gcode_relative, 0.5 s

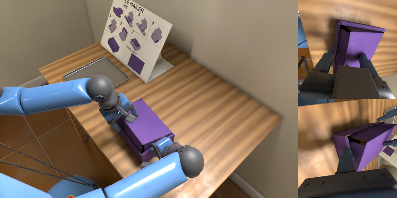R 437 -137 82, 5 64 -77, 6 77 64, 0. L 426 13 108, 29 -2 -96, 95 -8 29, 72. Base. Camera 203 -388 774, 41 49 -77, 76 -64 0

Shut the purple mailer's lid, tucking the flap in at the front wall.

T2 G91 G1 X-4.7 Y0.6 Z-16.4 A1.2 B14.5 C0.2 S71.8
